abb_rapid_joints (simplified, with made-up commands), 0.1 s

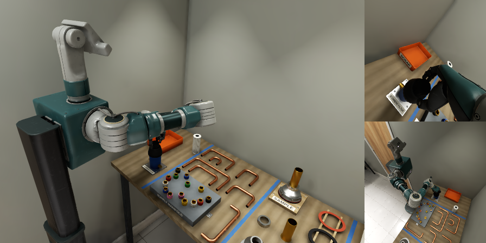R joints 91 26 -116 120 -141 71 -79, 459 23 1005, -2 -1 -100, 99 16 -2, 55, tips 13 14 124, 25 83 125, 5 85 126, -10 42 58, -22 41 53. Torso joints 829. Base. Camera -329 -690 1711, 73 50 -47, 59 -81 5
MoveAbsJ [91.2,26.3,-115.7,120.4,-140.6,70.9,-79.0], v10, fine, tool0;
g_MoveTo 55.0;
Set_thumb [13.4,13.7,124.1];
Set_index [25.0,82.9,125.4];
Set_middle [5.2,84.6,125.8];
Set_ring [-9.8,41.7,58.0];
Set_little [-21.6,40.8,52.9];
Set_torso [829.2];
Set_base [0.0,0.0,0.0];

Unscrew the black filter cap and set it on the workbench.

MoveAbsJ [86.6,18.2,-110.4,115.2,-133.6,92.0,-57.4], v400, fine, tool0;
g_MoveTo 61.7;
Set_thumb [15.1,11.0,124.1];
Set_index [23.6,86.5,124.9];
Set_middle [6.3,86.5,125.2];
Set_ring [-9.9,40.2,63.1];
Set_little [-21.4,39.7,55.7];
